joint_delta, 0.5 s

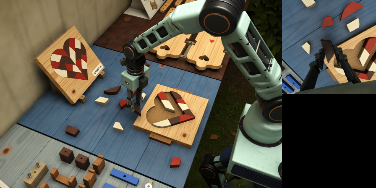R joints -22 34 -27 107 21 44 -1, 508 6 888, 1 0 -100, -27 -96 -1, 31. Torso joints 339. Base. Camera 174 709 1735, 28 -64 -71, -91 -41 1

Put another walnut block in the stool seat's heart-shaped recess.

R631388608665391414033494 B500500500
